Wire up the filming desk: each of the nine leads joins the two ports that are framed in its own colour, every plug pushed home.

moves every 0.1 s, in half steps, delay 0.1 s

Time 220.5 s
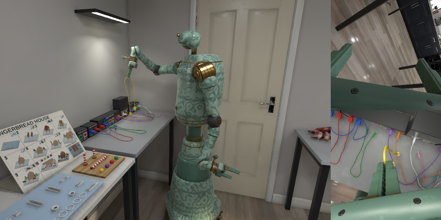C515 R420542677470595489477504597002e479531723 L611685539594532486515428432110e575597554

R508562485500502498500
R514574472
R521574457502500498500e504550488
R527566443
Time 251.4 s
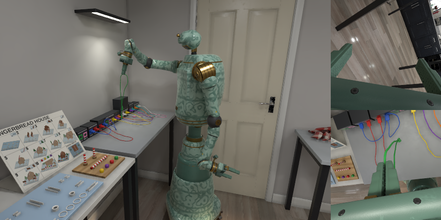C515 R418531632475596487531520593003e460514695 L611685538594532486515428432110e575597554

R500480500
R500494500
hold
hold
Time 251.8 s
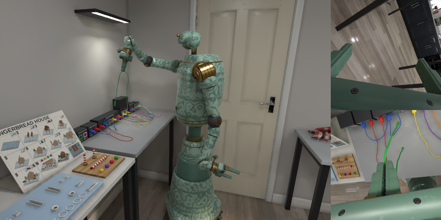C515 R418526632475596487530521593003e460510694 L611685538594532486515428432110e575597554

hold
hold
R502498498
hold
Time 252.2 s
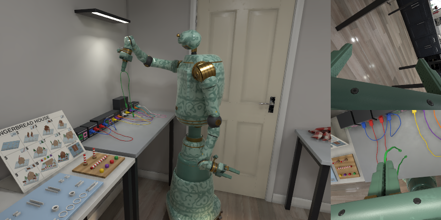C515 R418527632475596487530521593003e460510694 L611685538594532486515428432110e575597554

hold
hold
hold
hold
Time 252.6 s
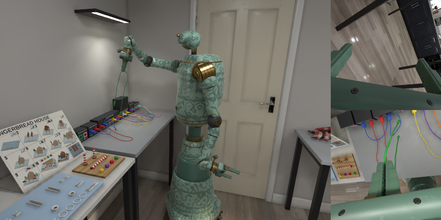C515 R418526631475596487530521593003e460510694 L611685538594532486515428432110e575597554

hold
hold
hold
hold
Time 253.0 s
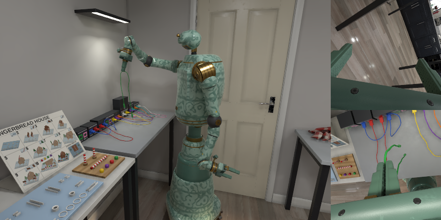C515 R418526631475596487530521593003e460510694 L611685538594532486515428432110e575597554

hold
hold
hold
hold
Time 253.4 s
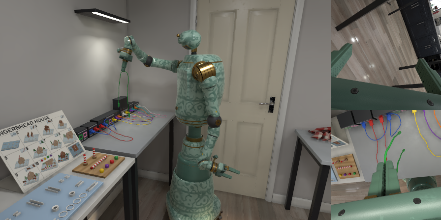C515 R418526631475596487530521593003e460510694 L611685538594532486515428432110e575597554

hold
hold
hold
hold
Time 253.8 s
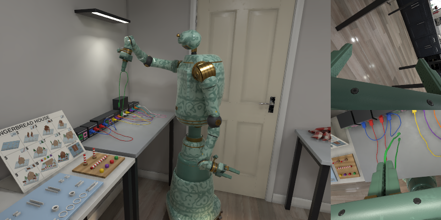C515 R418526631475596487530521593003e460510694 L611685538594532486515428432110e575597554

hold
hold
hold
hold
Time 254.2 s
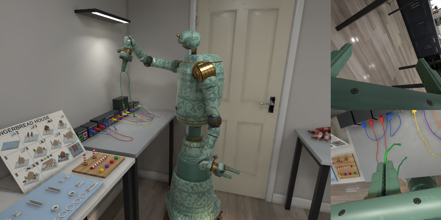C515 R418526631475596487530521593003e460510694 L611685538594532486515428432110e575597554

hold
hold
hold
hold
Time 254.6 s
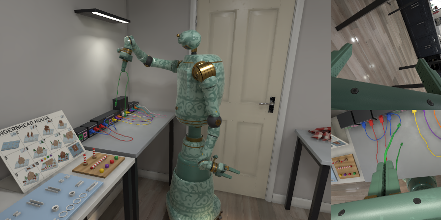C515 R418526631475596487530521593003e460510694 L611685538594532486515428432110e575597554

hold
hold
hold
hold
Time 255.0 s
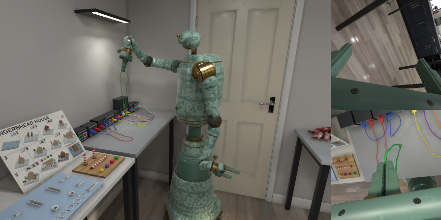C515 R418526631475596487530521593003e460510694 L611685538594532486515428432110e575597554

hold
hold
hold
hold
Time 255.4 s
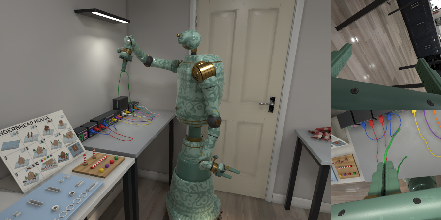C515 R418526631475596487530521593003e460510694 L611685538594532486515428432110e575597554

hold
hold
hold
hold
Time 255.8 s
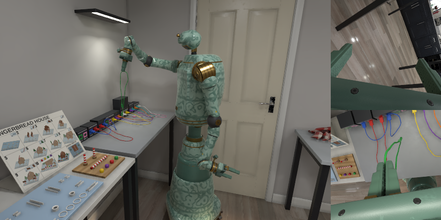C515 R418526631475596487530521593003e460510694 L611685538594532486515428432110e575597554

hold
hold
hold
hold
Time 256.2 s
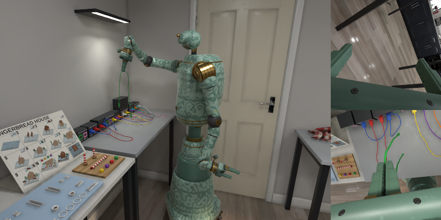C515 R418526631475596487530521593003e460510694 L611685538594532486515428432110e575597554

hold
hold
hold
hold
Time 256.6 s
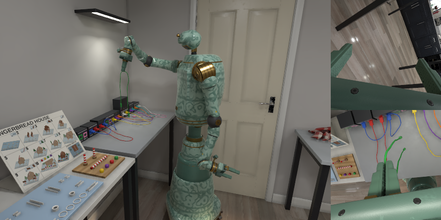C515 R418526631475596487530521593003e460510694 L611685538594532486515428432110e575597554

hold
hold
hold
hold
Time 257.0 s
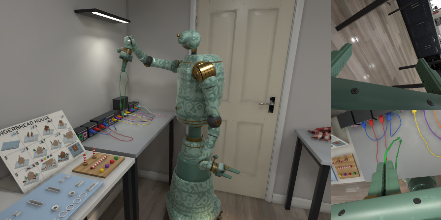C515 R418526631475596487530521593003e460510694 L611685538594532486515428432110e575597554

hold
hold
hold
hold
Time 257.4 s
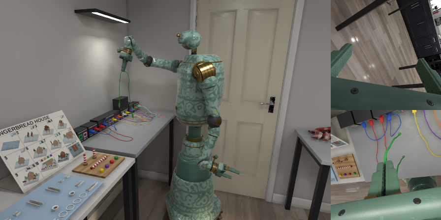C515 R418526631475596487530521593003e460510694 L611685538594532486515428432110e575597554

hold
hold
hold
hold
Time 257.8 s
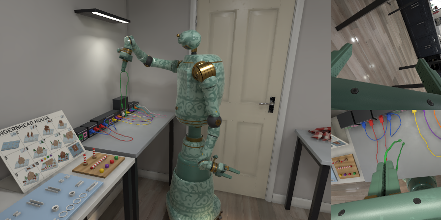C515 R418526631475596487530521593003e460510694 L611685538594532486515428432110e575597554

hold
hold
hold
hold
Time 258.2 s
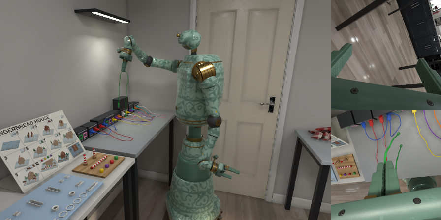C515 R418526631475596487530521593003e460510694 L611685538594532486515428432110e575597554

hold
hold
hold
hold
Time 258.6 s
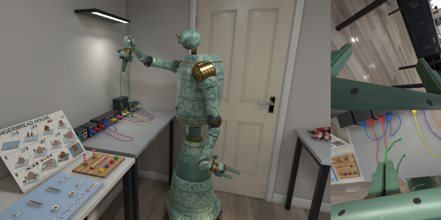C515 R418526631475596487530521593003e460510694 L611685538594532486515428432110e575597554

hold
hold
hold
hold
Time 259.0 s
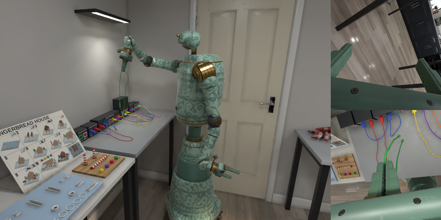C515 R418526631475596487530521593003e460510694 L611685538594532486515428432110e575597554

hold
hold
hold
hold
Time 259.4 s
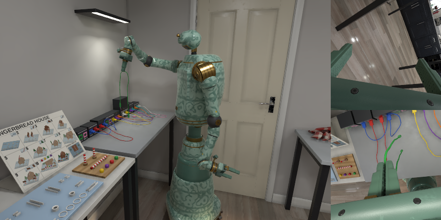C515 R418526631475596487530521593003e460510694 L611685538594532486515428432110e575597554

hold
hold
hold
hold
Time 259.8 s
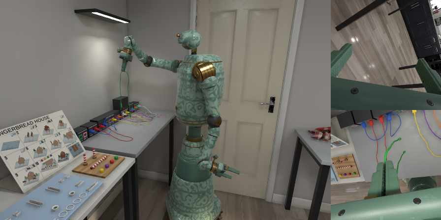C515 R418526631475596487530521593003e460510694 L611685538594532486515428432110e575597554

hold
hold
hold
hold
